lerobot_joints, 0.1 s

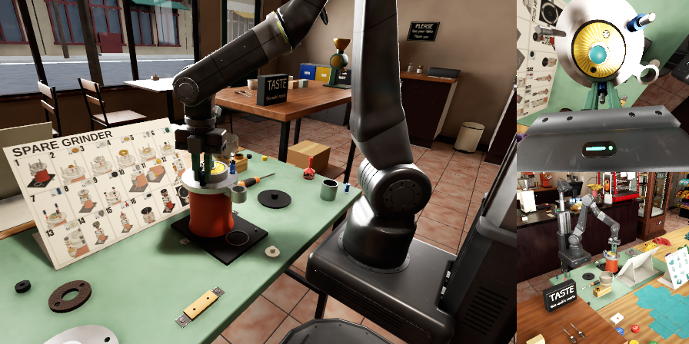R joints -37 27 95 0 58 96, 442 205 198, 0 0 -100, -86 -51 0, 15. Torso joints 408. Base. Camera -53 606 515, 56 -71 -43, -77 -64 5
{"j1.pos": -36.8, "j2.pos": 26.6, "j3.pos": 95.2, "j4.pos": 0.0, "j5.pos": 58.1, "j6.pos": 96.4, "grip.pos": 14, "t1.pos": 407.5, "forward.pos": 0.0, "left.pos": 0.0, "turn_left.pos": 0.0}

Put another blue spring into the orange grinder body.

{"j1.pos": -36.9, "j2.pos": 27.0, "j3.pos": 95.5, "j4.pos": 0.0, "j5.pos": 57.4, "j6.pos": 96.5, "grip.pos": 0, "t1.pos": 407.5, "forward.pos": -0.2, "left.pos": -0.1, "turn_left.pos": 0.0}
